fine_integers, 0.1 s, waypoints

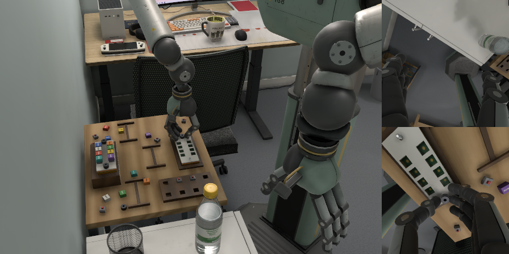R 304 -241 856, 0 -1 -100, 56 -83 1, 14, tips 0 -17 145, 23 14 147, 0 14 147, -23 14 147. L 484 309 1095, 0 0 -100, 0 -100 0, 126, tips 0 76 145, 23 -74 147, 0 -74 147, -23 -74 147. Camera 935 525 1629, -53 -60 -60, -76 65 1
30401,-24062,85598,29965,9248,-3,1362,0,-1711,14468,2303,1360,14673,0,1421,14692,-2303,1377,14662,48417,30853,109473,31411,1,-30,12610,0,7572,14487,2303,-7407,14654,0,-7407,14654,-2303,-7407,14654

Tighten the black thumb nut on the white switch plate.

30363,-24073,85612,31343,-584,-16,0,0,-370,13874,2303,590,14372,0,634,14319,-2303,703,14362,48439,30872,109458,31402,58,-29,12610,0,7572,14487,2303,-7407,14654,0,-7407,14654,-2303,-7407,14654
